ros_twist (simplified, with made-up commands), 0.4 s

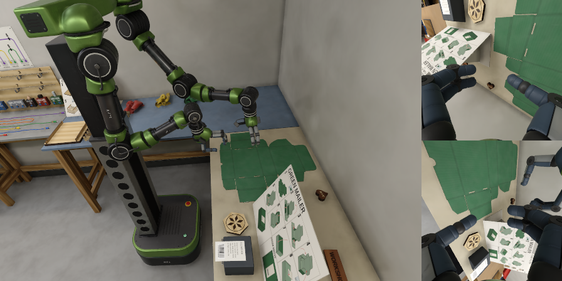R 465 -143 228, 71 3 -70, 70 3 71, 48, tips 0 -33 129, 12 32 131, -12 32 131. L 627 -142 224, 9 -61 -79, 2 79 -61, 48, tips 0 33 130, 12 -32 131, -12 -32 131. Base. Camera 493 -1016 992, -7 77 -63, 100 1 -10

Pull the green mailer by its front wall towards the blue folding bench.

right_twist: {linear: {x: -0.001, y: 0.001, z: 0.000}, angular: {x: 0.00, y: 0.00, z: 0.00}}
right_gripper: {position: 0.048}
right_thumb: {thumb_x: 0.000, thumb_y: 0.000, thumb_z: 0.000}
right_index: {index_x: 0.000, index_y: 0.000, index_z: 0.000}
right_middle: {middle_x: 0.000, middle_y: 0.000, middle_z: 0.000}
left_twist: {linear: {x: -0.001, y: 0.001, z: 0.001}, angular: {x: 0.00, y: 0.00, z: 0.00}}
left_gripper: {position: 0.048}
left_thumb: {thumb_x: 0.000, thumb_y: 0.000, thumb_z: 0.000}
left_index: {index_x: 0.000, index_y: 0.000, index_z: 0.000}
left_middle: {middle_x: 0.000, middle_y: 0.000, middle_z: 0.000}
cmd_vel: {linear: {x: 0.011, y: 0.133}, angular: {z: -0.021}}
